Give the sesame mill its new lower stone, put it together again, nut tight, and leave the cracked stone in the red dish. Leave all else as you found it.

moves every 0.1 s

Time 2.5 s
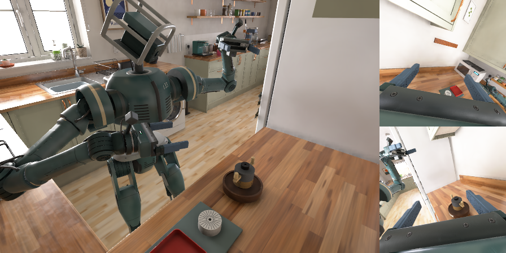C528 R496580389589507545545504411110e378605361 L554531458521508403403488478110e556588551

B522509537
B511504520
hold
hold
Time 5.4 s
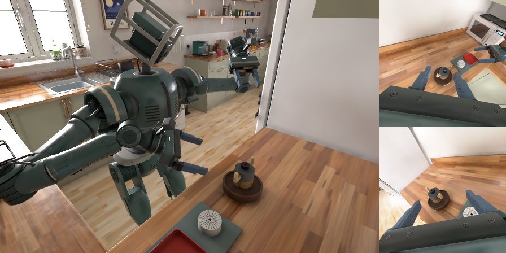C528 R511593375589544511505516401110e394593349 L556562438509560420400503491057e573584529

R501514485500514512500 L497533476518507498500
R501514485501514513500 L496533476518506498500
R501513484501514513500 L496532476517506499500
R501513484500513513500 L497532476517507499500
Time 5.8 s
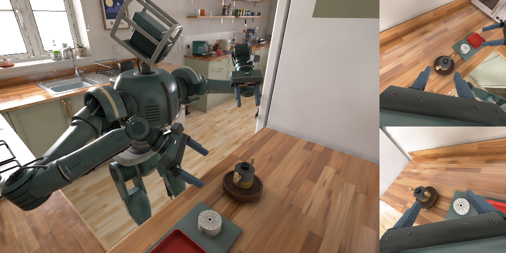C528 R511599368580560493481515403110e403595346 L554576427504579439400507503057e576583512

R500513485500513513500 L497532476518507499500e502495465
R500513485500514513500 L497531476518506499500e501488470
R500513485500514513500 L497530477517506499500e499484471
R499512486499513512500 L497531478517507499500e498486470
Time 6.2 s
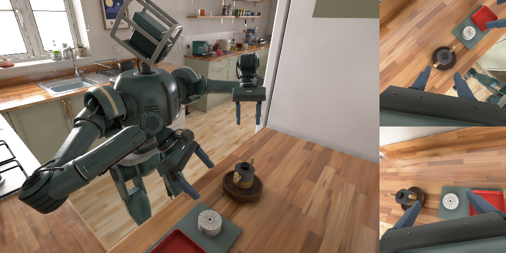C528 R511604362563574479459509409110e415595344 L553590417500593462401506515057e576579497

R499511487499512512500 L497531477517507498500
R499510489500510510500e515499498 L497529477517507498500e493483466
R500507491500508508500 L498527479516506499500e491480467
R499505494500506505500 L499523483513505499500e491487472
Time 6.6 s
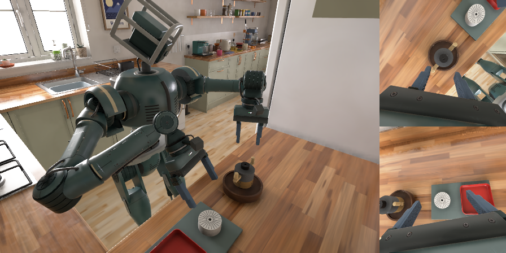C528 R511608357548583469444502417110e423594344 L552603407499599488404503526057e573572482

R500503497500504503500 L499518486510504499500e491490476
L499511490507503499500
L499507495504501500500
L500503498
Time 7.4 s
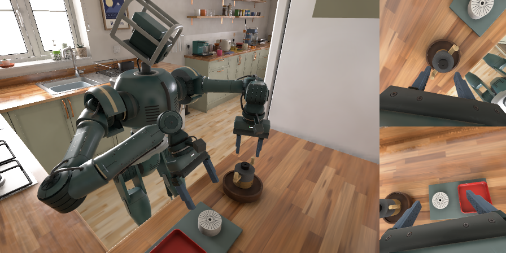C528 R511609356544584468441500419110e425594344 L551610403500600500405500531057e570570474

L500509499
L499516499500501500500
L499522499500502500500
L499524500
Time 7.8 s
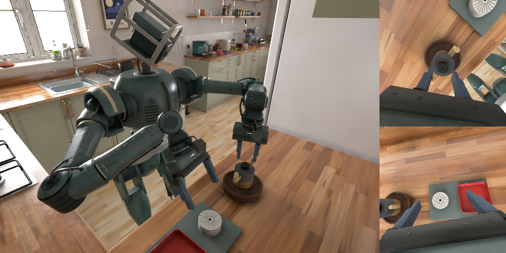C528 R511609356544584468441500419110e425594344 L551616402500600500406500533045e570574474

L500522500
L500516500
L500509500
L500504500
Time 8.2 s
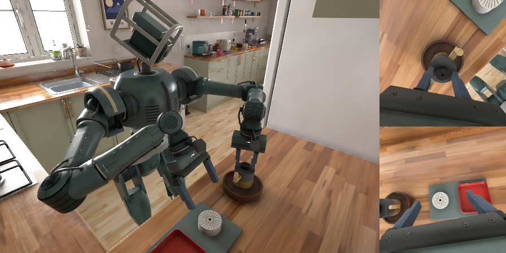C528 R511609356544584468441500419110e425594344 L551623402500600500406500533045e571577474

hold
hold
L500500500500500500460
L500500500500500500460
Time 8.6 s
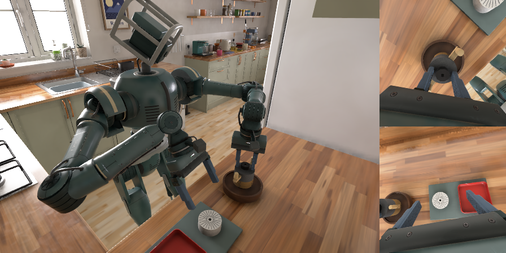C528 R511609356544584468441500419110e425594344 L551624402500600500406500533039e571577474

L500500500500500500460
L500500500500500500466
hold
hold
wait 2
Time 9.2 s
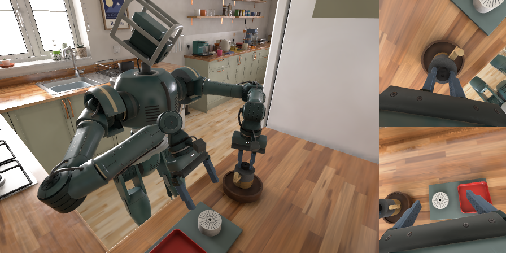C528 R511609356544584468441500419110e425594344 L551624402500600500406500533029e571577474

L500500500500478500500
L500500500500455500500
L500500500500446500500
L500500500499446500500
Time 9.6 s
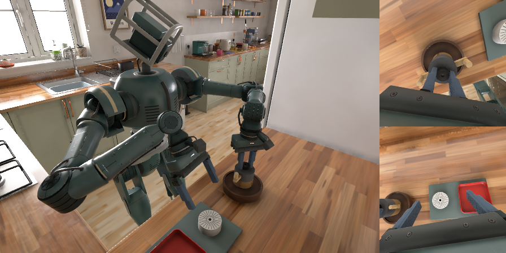C528 R511609356544584468441500419110e425594344 L551624402500600500404500471029e571577474

L500500500499446500500
L500500500499446501500
L500500500499446501500
L500500500499446501500
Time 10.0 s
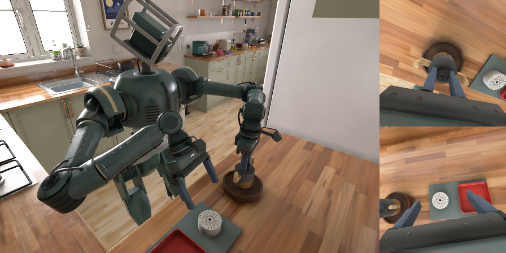C528 R511609356544584468441500419110e425594344 L551624402500600501456501410029e570578474

L500500500499445501500
L500500500499446500500
L500500500499446500500
L500500500499446500500
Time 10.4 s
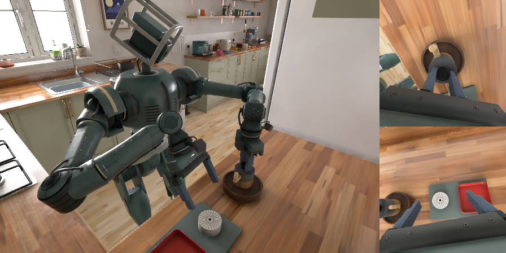C528 R511609356544584468441500419110e425594344 L551624402500600501536501407029e570578474

L500500500498446500500
L500500500498450500500
L500500500499468500500
hold
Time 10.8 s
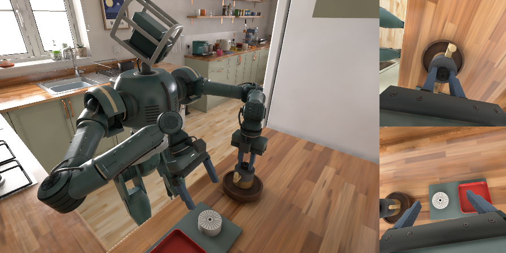C528 R511609356544584468441500419110e425594344 L551624402500600501581501442029e570579474

hold
hold
L500500500499500500510
L500500500499500500509
hold
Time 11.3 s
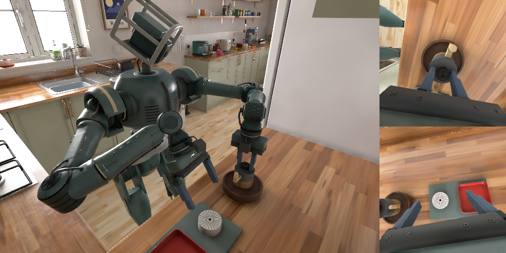C528 R511609356544584468441500419110e425594344 L551624402500600501582501442038e570579474

hold
L500500500500512500500
L500500500500533499500e501495501
L500500500500547499500
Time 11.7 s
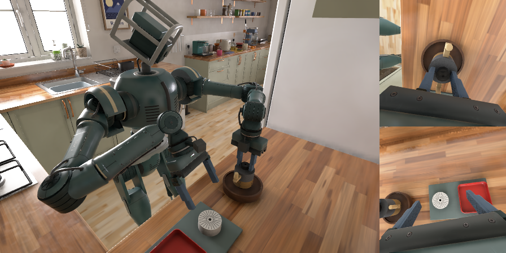C528 R511609356544584468441500419110e425594344 L551624402500600500566500425038e571578474

L500500500500551500500
L500500500500551500500
L500500500500552500500
L500500500500552499500
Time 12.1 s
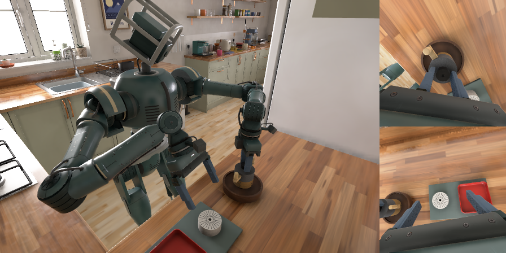C528 R511609356544584468441500419110e425594344 L551624402500600500494500400038e571578474

L500500500500552499500
L500500500500552500500
L500499500500552500500
L500500500500551499500
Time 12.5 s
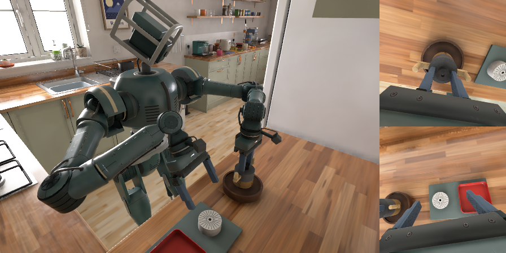C528 R511609356544584468441500419110e425594344 L551624402500600500425500434038e571577474

L500500500500551499500
L500500500500552500500
L500500500500552500500
L500500500500552499500
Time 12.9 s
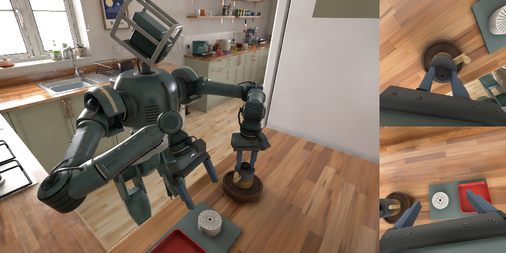C528 R511609356544584468441500419110e425594344 L551624402500600500400500505038e571577474

L500500500500552499500
L500500499500552500500
L500500500501551500500
L500500500501551500500
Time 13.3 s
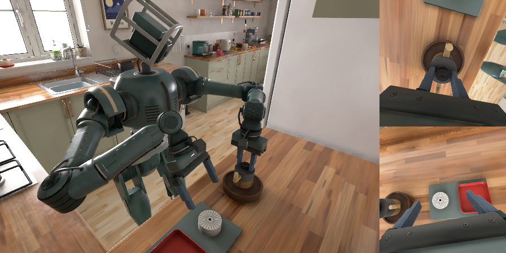C528 R511609356544584468441500419110e425594344 L551624402500600500433500574038e571577474

L500500500500552499500
L500500500500552499500
L500500500500552500500
L500500500500552500500
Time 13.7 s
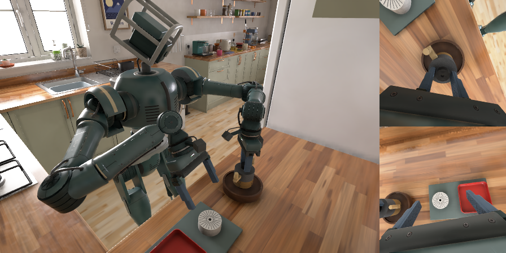C528 R511609356544584468441500419110e425594344 L551624402500600500506500600038e571577474

L500500500500552500500
L500500500500552500500
L500500500500551499500
L500500500500551499500
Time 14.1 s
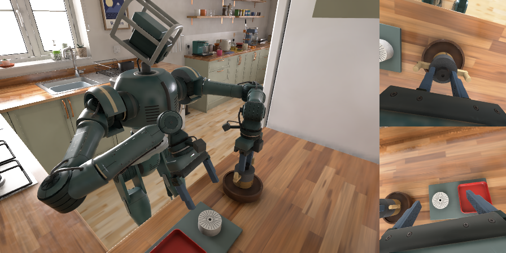C528 R511609356544584468441500419110e425594344 L551624402500600500574500567038e571577474

L500500500501552499500
L500500500501540500500
L500500500500519500500
L500500500500505500500
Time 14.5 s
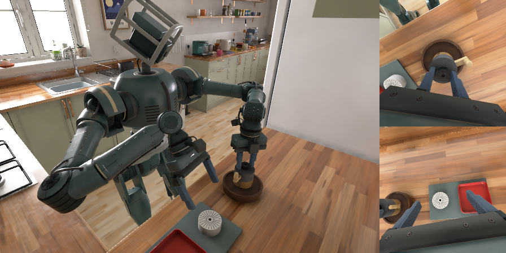C528 R511609356544584468441500419110e425594344 L551624402500600500598500517038e571577474

hold
L500500500500500500462
hold
hold
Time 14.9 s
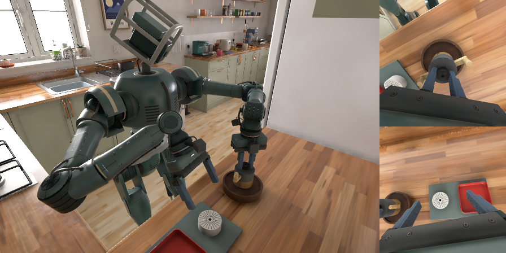C528 R511609356544584468441500419110e425594344 L551624402500600500599500516029e571577474

hold
L500500500500488500500
L500500500500467500500
L500500500500453500500
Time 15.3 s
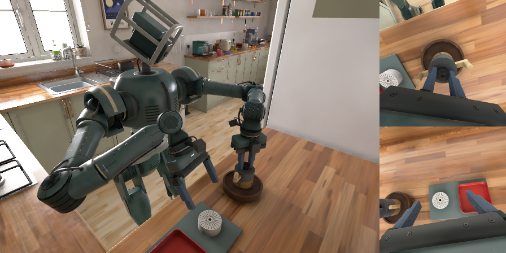C528 R511609356544584468441500419110e425594344 L551624402500600500592500538029e571577474

L500500500500449501500
L500500500499448501500
L500500500499448501500
L500500500499448501500
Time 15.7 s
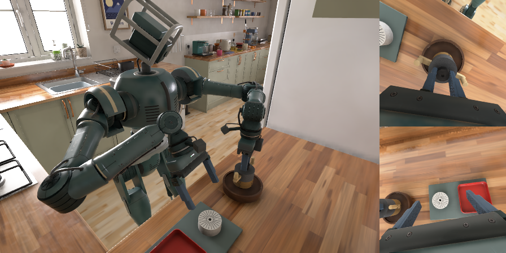C528 R511609356544584468441500419110e425594344 L551624402501600501539499592029e571578474

L500500500499448501500
L500500500499448501500e502498502
L500500500499448501500
L500500500499448500500
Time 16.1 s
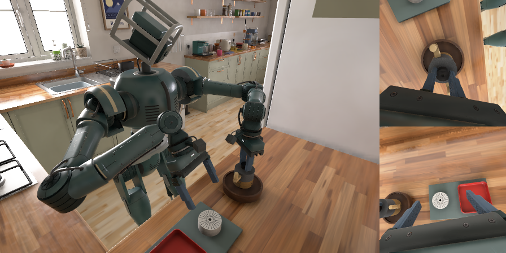C528 R511609356544584468441500419110e425594344 L551624402500600501462499592029e570577474

L500500500498448500500
L500500500498448500500
L500500500499448500500
L500500500499449500500
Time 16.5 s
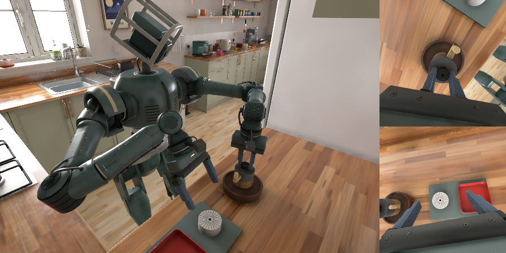C528 R511609356544584468441500419110e425594344 L551623402500600501408499538029e570577474

L500500500499449500500
L500500500499448500500
L500500500499448500500
L500500500499448500500
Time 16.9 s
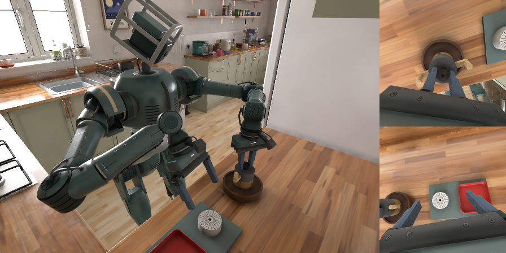C528 R511609356544584468441500419110e425594344 L551623402500600501407500462029e570578474

L500500500499448500500
L500500500499448500500
L500500500499448500500
L500500500499448500500
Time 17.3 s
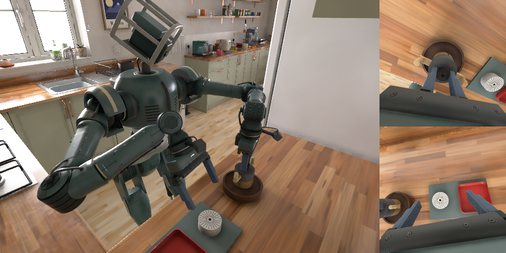C528 R511609356544584468441500419110e425594344 L551623402500600501462501408029e570578474

L500500500499448500500e501497501
L500500500499448500500
L500500500499448500500
L500500500499449500500
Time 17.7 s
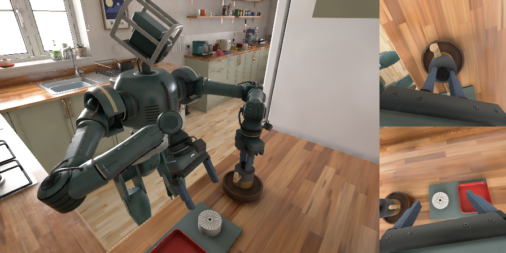C528 R511609356544584468441500419110e425594344 L551623402500600501538501408029e571577474

L500500500499449500500
L500500500499460500500
L500500500499480500500
hold
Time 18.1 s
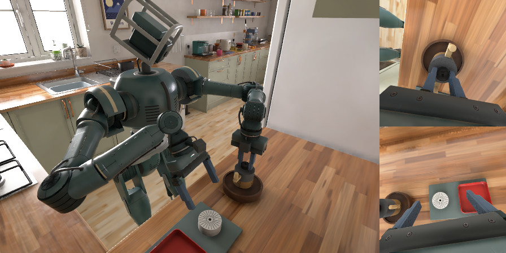C528 R511609356544584468441500419110e425594344 L551623402500600500581501442029e571578474

hold
L500500500500500499510
L500500500500500499509
L500500500499500500500
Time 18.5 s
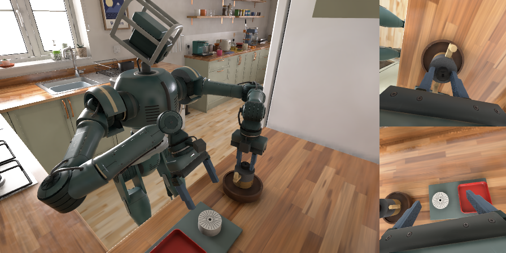C528 R511609356544584468441500419110e425594344 L551623402500600501582500442038e570577474

hold
L500500500500504500500
L500500499500522500500
L500500499500541500500
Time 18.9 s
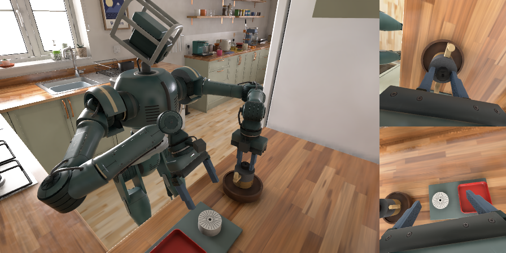C528 R511609356544584468441500419110e425594344 L551623402500600500573500431038e571578474

L500500500500550500500
L500500500500552499500
L500500500500552499500
L500500500500552500500
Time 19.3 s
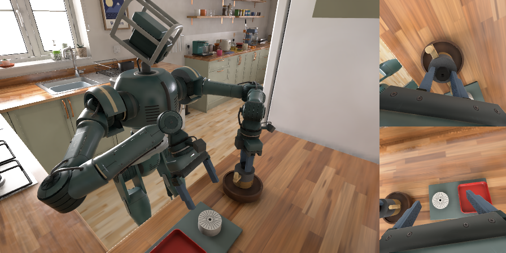C528 R511609356544584468441500419110e425594344 L551623402500600500504500400038e571578474

L500500500500552500500
L500500500500551499500
L500500500500551499500
L500499500500552500500
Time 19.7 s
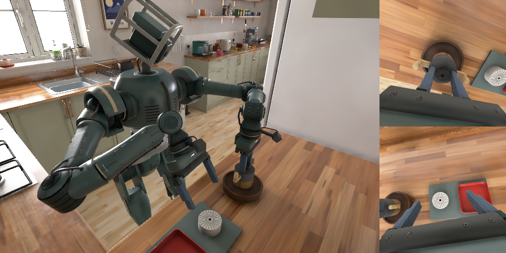C528 R511609356544584468441500419110e425594344 L551623402500600500433500426038e571578474

L500500500500552500500
L500500500500552499500
L500500500500552499500
L500500500501552500500
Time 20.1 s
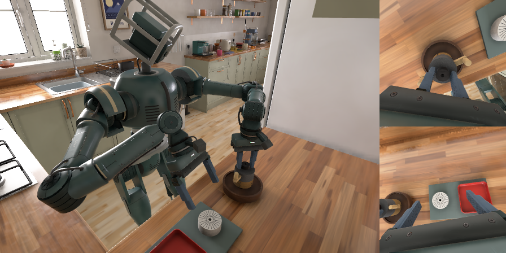C528 R511609356544584468441500419110e425594344 L551623402500600500400500496038e571577474

L500500500501552500500
L500500500500552500500
L500500500500551499500
L500500500500551499500
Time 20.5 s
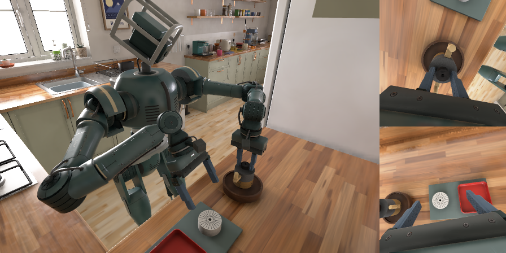C528 R511609356544584468441500419110e425594344 L551623402500600500426500568038e571577474

L500500500500552500500
L500500500500552500500
L500500500500552500500
L500500500500552500500
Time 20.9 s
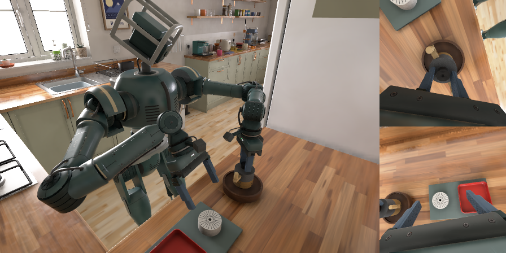C528 R511609356544584468441500419110e425594344 L551623402500600500496500600038e571577474

L500500500500551500500
L500500500500551499500
L500500500500552499500
L500500500501552499500
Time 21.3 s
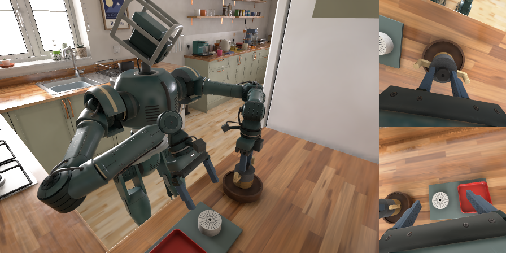C528 R511609356544584468441500419110e425594344 L551623402500600500568500574038e571577474

L500500500501552500500
L500500500500548500500
L500500500500530500500
hold
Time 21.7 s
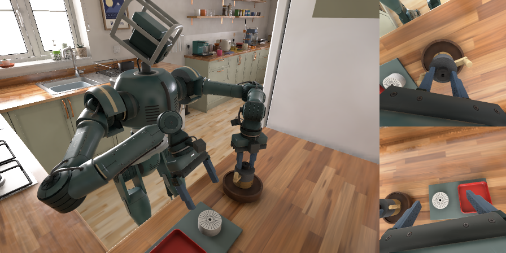C528 R511609356544584468441500419110e425594344 L551623402500600500598500518038e571577474

L500500500
L500500500500500500462
hold
hold
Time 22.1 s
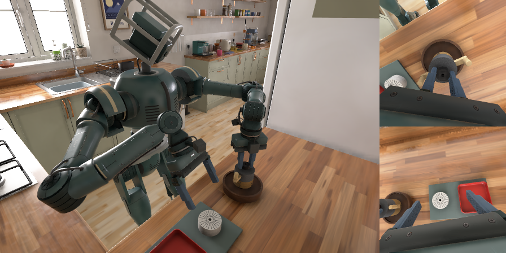C528 R511609356544584468441500419110e425594344 L551623402500600500599500516029e571577474

hold
L500500500500496500500
L500500500500478500500
L500500500500459500500
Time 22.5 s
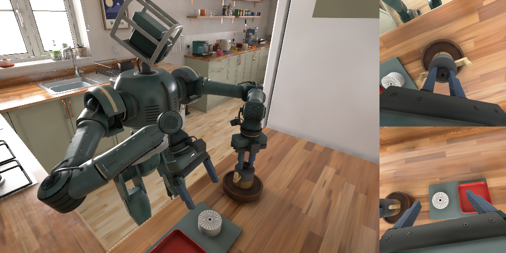C528 R511609356544584468441500419110e425594344 L551623402500600500595500530029e571577474

L500500500500450500500
L500500500499448500500
L500500500499448500500
L500500500499448500500
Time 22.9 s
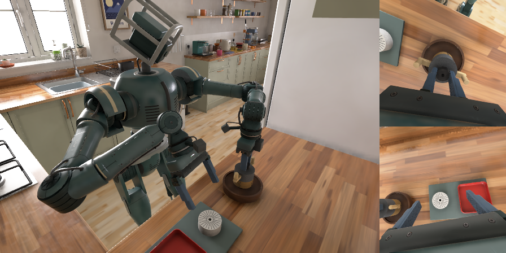C528 R511609356544584468441500419110e425594344 L551623402500600500547499588029e571578474

L499500500499448500500e501498501
L499500500499449501500
L499500500499449501500
L500500500499448500500
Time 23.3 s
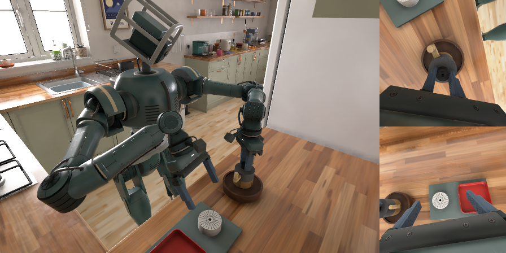C528 R511609356544584468441500419110e425594344 L551623402500600501472499596029e571577474

L500500500499448500500
L500500500499448500500
L500500500499448500500
L500500500499448500500
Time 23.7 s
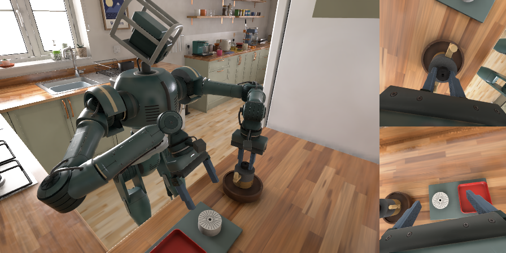C528 R511609356544584468441500419110e425594344 L551623402500600501412500548029e570577474

L500500500498448500500
L500500499498448500500
L500500499499448500500
L500500500499448500500e501497501
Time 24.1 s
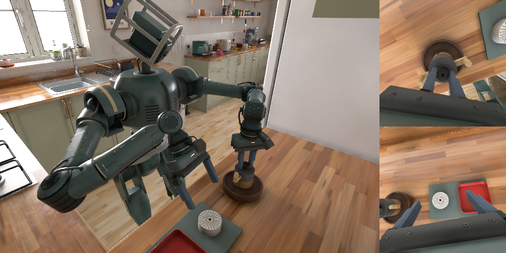C528 R511609356544584468441500419110e425594344 L551623402500600501404500471029e570578474

L500500500499448500500
L500500500499448500500
L500500500499448500500
L500500500499448500500
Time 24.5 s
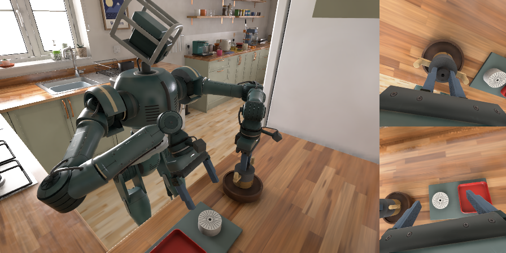C528 R511609356544584468441500419110e425594344 L551623402500600501453500412029e571577474

L500500500499448500500
L500500500499448500500
L500500500499448500500
L500500500499449500500
